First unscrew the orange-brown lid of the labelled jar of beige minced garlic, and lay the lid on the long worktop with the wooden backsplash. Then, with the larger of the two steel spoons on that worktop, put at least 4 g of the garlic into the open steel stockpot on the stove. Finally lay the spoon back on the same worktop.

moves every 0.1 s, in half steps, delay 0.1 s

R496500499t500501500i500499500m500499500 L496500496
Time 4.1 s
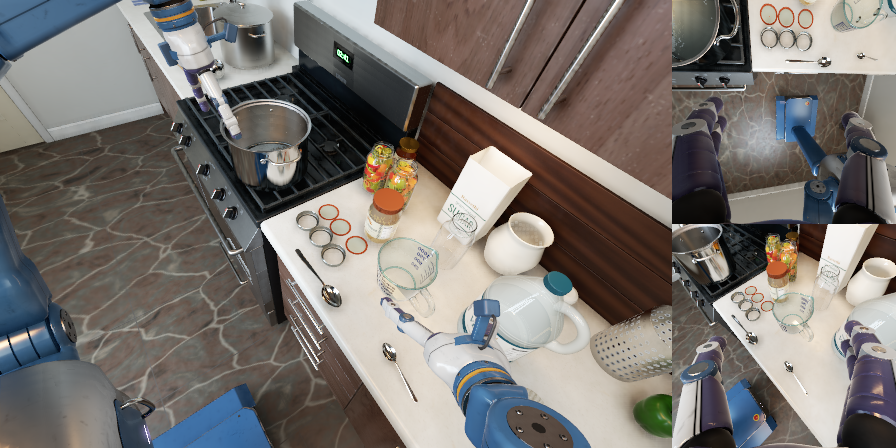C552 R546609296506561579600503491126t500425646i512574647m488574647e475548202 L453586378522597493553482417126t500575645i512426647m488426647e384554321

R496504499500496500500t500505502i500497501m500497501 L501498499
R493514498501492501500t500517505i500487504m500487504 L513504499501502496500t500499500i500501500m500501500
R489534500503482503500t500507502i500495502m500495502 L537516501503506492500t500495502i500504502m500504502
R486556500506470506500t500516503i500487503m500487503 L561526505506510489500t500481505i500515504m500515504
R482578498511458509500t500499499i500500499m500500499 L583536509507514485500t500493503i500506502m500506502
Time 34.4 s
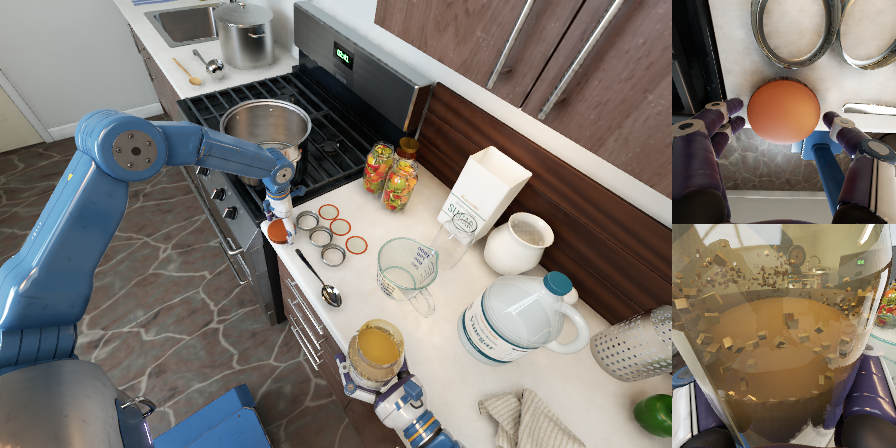C552 R524650295444508582583500556058t500454643i512530645m488529645e514578216 L474683389500600500557500418084t500550645i512450646m488449647e418578342

L518462469500468511500t500496500i500512500m500512500
L526482458501456516500t500497500i500512500m500512500
L532494452501450516500t500495500i500512500m500512500
L533496451501448516500t500489500i500512500m500512500
L531496451500448517500t500488500i500512500m500513500
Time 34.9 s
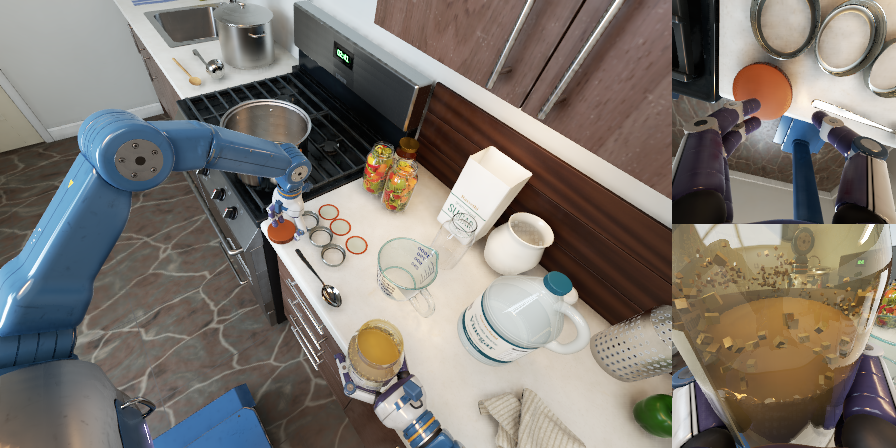C552 R524650295444508582583500556058t500454643i512530645m488529645e514578216 L480675381491600499578507438054t500539645i512468647m488468647e427575334

L531496451500446517500t500488500i500512500m500513500
L531496451501446516500t500488500i500505500m500506500
L532496452501448516500t500489500i500505500m500505500
L531496451501448516500t500491497i500508497m500508497
L531498451498448516500t500496500i500503500m500502500
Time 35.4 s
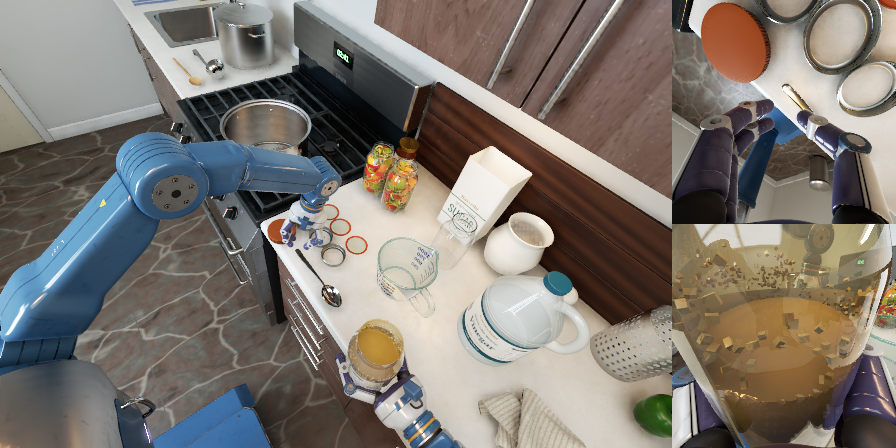C552 R523650295444508582583500556058t500454643i512530645m488529645e514578216 L489674369478597493596520480023t500521646i512481647m488482647e440579327

L532498450498448516500t500491497i500507498m500508497
L529498450498448516500t500481492i500513495m500514494
L525500451501450516500t500501501i500498501m500498501
L518500455500456514500
L508502465498468513500
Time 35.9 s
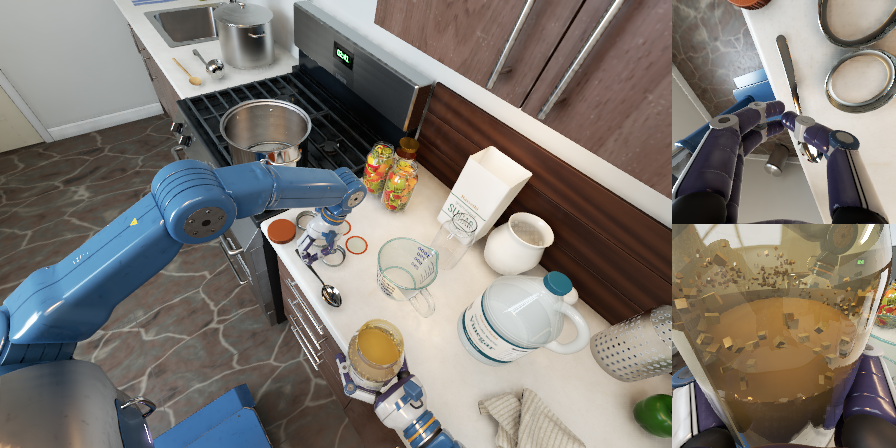C552 R524650295444508582583500556058t500454643i512530645m488529645e514578216 L498674357470594481591534523000t500506640i512493643m488494643e449588323

L498502474498482507500t500505502
L489504483499492504500
hold
hold
hold
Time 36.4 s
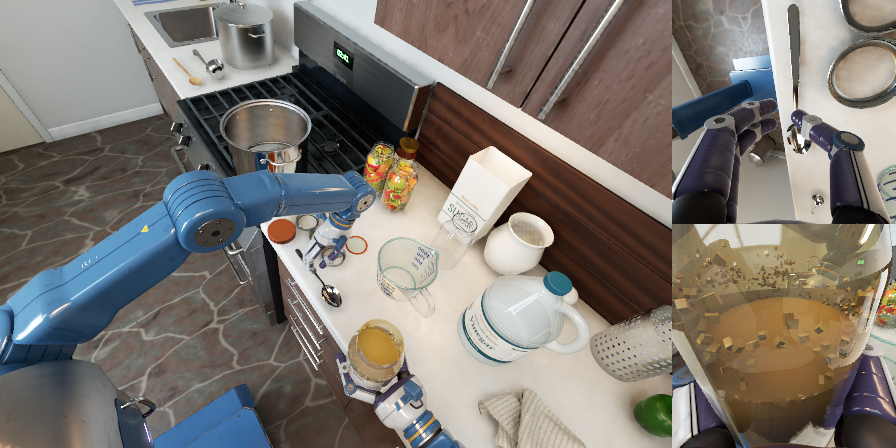C552 R523650295444508582583500556058t500454643i512530645m488529645e514578216 L501674353469592476584538538015t500517645i512485647m488485647e452591322

L485510490
L485518490
L483528488
L486534488
L486536488
